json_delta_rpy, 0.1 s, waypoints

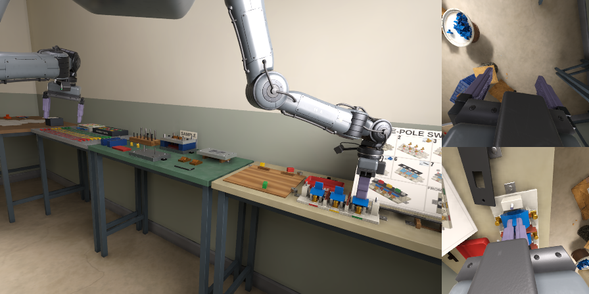R 103 -695 57, 0 0 -100, -82 58 0, 7. L 314 358 236, 10 20 -97, 38 -91 -15, 94. Base. Camera -573 -210 334, 98 -4 -21, -3 -100 5

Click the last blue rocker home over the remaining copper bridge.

{"right": {"position": {"x": -0.2, "y": 0.6, "z": -1.5}, "rotation": {"roll": -0.3, "pitch": 0.2, "yaw": 0.1}, "grip": 0.00}, "left": {"position": {"x": 0.0, "y": 0.2, "z": 0.8}}, "base": {"forward": -0.3, "left": 0.3, "turn_left": 0.0}}
